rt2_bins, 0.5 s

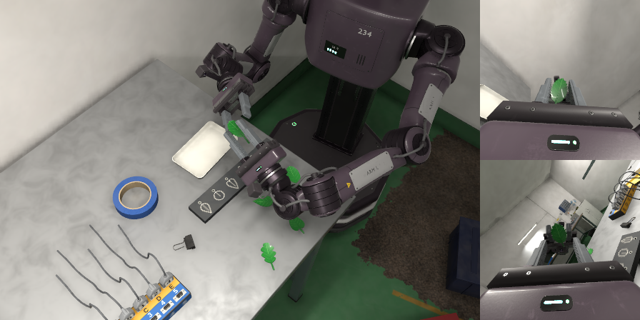R 536 -122 190, 78 60 18, 50 -43 -75, 52. L 576 -106 210, -33 -90 29, -51 42 75, 34. Camera 1175 232 1114, -49 -26 -83, -50 87 2

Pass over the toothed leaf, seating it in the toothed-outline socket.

0 136 134 129 130 122 128 140 128 128 128 128 128 128 196
